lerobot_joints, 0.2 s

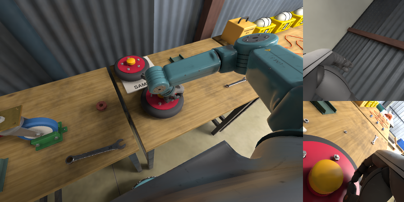R joints 84 42 -101 116 60 -112 161, 411 -270 57, 0 0 -100, 9 -100 0, 0, tips 18 36 105, 19 58 107, 6 43 72. L joints 32 99 21 133 34 -80 145, 434 439 631, 100 -9 2, -8 -96 -26, 96, tips 15 12 123, 21 -106 124, 4 -106 125. Torso joints 308. Base. Head -25 54. Camera 135 -31 534, 53 -25 -81, -42 -91 0
{"right_j1.pos": 84.0, "right_j2.pos": 42.3, "right_j3.pos": -101.4, "right_j4.pos": 115.9, "right_j5.pos": 60.5, "right_j6.pos": -111.6, "right_j7.pos": 160.9, "right_grip.pos": 0, "right_thumb_x.pos": 17.9, "right_thumb_y.pos": 36.2, "right_thumb_z.pos": 105.2, "right_index_x.pos": 19.0, "right_index_y.pos": 57.7, "right_index_z.pos": 106.5, "right_middle_x.pos": 6.0, "right_middle_y.pos": 43.1, "right_middle_z.pos": 72.3, "left_j1.pos": 31.8, "left_j2.pos": 98.9, "left_j3.pos": 21.2, "left_j4.pos": 132.9, "left_j5.pos": 34.2, "left_j6.pos": -79.8, "left_j7.pos": 144.7, "left_grip.pos": 100, "left_thumb_x.pos": 15.1, "left_thumb_y.pos": 11.9, "left_thumb_z.pos": 123.1, "left_index_x.pos": 21.2, "left_index_y.pos": -105.6, "left_index_z.pos": 124.3, "left_middle_x.pos": 4.1, "left_middle_y.pos": -106.2, "left_middle_z.pos": 125.3, "t1.pos": 308.3, "forward.pos": 0.0, "left.pos": 0.0, "turn_left.pos": 0.0, "pan.pos": -25.1, "tilt.pos": 53.9}

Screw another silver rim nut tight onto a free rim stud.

{"right_j1.pos": 85.2, "right_j2.pos": 44.5, "right_j3.pos": -104.1, "right_j4.pos": 120.6, "right_j5.pos": 54.5, "right_j6.pos": -108.7, "right_j7.pos": 152.9, "right_grip.pos": 6, "right_thumb_x.pos": 17.1, "right_thumb_y.pos": 31.4, "right_thumb_z.pos": 106.4, "right_index_x.pos": 17.6, "right_index_y.pos": 61.9, "right_index_z.pos": 107.4, "right_middle_x.pos": 6.6, "right_middle_y.pos": 43.3, "right_middle_z.pos": 74.6, "left_j1.pos": 31.8, "left_j2.pos": 98.8, "left_j3.pos": 21.2, "left_j4.pos": 132.9, "left_j5.pos": 34.2, "left_j6.pos": -79.8, "left_j7.pos": 144.6, "left_grip.pos": 100, "left_thumb_x.pos": 15.1, "left_thumb_y.pos": 11.9, "left_thumb_z.pos": 123.1, "left_index_x.pos": 21.2, "left_index_y.pos": -105.6, "left_index_z.pos": 124.3, "left_middle_x.pos": 4.1, "left_middle_y.pos": -106.1, "left_middle_z.pos": 125.3, "t1.pos": 308.3, "forward.pos": 0.0, "left.pos": 0.0, "turn_left.pos": 0.0, "pan.pos": -25.1, "tilt.pos": 53.9}
